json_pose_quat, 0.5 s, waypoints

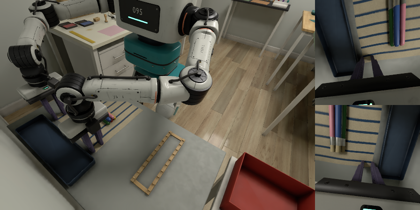R 539 -102 13, 0 0 -100, 100 -2 0, 26. L 543 129 13, 0 0 -100, -100 1 0, 26. Base. Camera 671 448 523, -60 -37 -71, -57 82 6
{"right": {"position": [0.539, -0.102, 0.013], "rotation": [0.000, -0.714, -0.700, -0.001], "gripper": 0.026}, "left": {"position": [0.543, 0.129, 0.013], "rotation": [0.001, 0.702, -0.712, 0.002], "gripper": 0.026}, "base": [0.000, 0.000, 0.000]}

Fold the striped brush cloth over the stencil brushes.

{"right": {"position": [0.532, -0.101, 0.008], "rotation": [-0.002, -0.713, -0.701, 0.003], "gripper": 0.013}, "left": {"position": [0.535, 0.130, 0.009], "rotation": [0.001, 0.702, -0.712, 0.003], "gripper": 0.011}}
